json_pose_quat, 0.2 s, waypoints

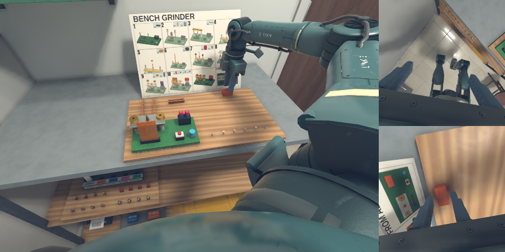R 447 -561 55, 0 0 -100, -90 44 0, 35. L 376 179 340, 0 0 -100, 0 -100 0, 110. Base. Head -40 46. Camera 91 -52 442, 53 -45 -72, -65 -76 0
{"right": {"position": [0.447, -0.561, 0.055], "rotation": [0.002, -0.530, 0.848, 0.001], "gripper": 0.035}, "left": {"position": [0.376, 0.179, 0.340], "rotation": [0.001, 1.000, 0.000, 0.000], "gripper": 0.110}, "base": [0.000, 0.000, 0.000], "head": [-0.702, 0.800]}

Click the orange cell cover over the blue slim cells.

{"right": {"position": [0.448, -0.560, 0.042]}}
